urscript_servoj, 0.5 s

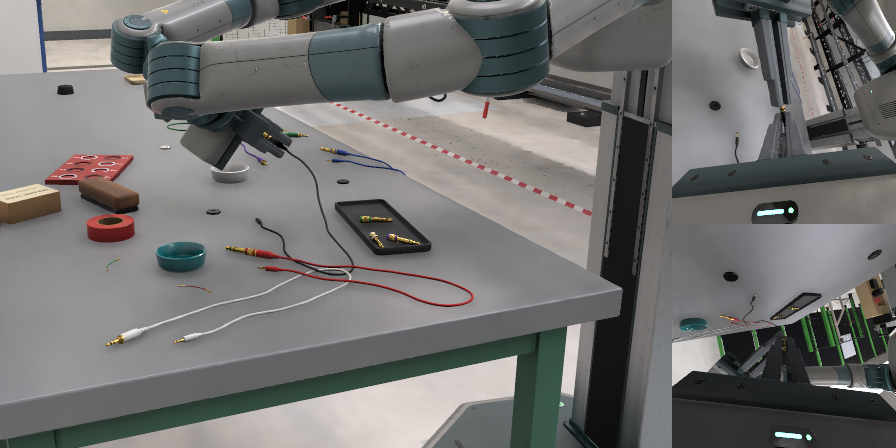R joints 78 5 -92 44 -27 85 103, 616 136 116, -59 72 -37, -81 -47 37, 8. L joints 73 37 -82 64 -40 96 -37, 597 170 104, -54 -70 -46, -59 -7 80, 7. Torso joints 711. Base. Camera 822 1342 387, -24 -92 -32, -97 25 1
servoj([1.3588, 0.0791, -1.6144, 0.7722, -0.4797, 1.4751, 1.8016]) # right
rq_move(238) # right
servoj([1.2805, 0.6418, -1.4237, 1.1096, -0.7005, 1.6774, -0.6439]) # left
rq_move(240) # left
set_torso([0.711])
set_base([0.000, 0.000, 0.0000])

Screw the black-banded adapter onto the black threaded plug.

servoj([1.4258, 0.0706, -1.8144, 0.7734, -0.2807, 1.4425, 2.9155]) # right
rq_move(244) # right
servoj([1.2821, 0.6431, -1.4239, 1.1113, -0.7032, 1.6753, -0.6429]) # left
rq_move(254) # left
set_base([0.000, 0.000, 0.0001])
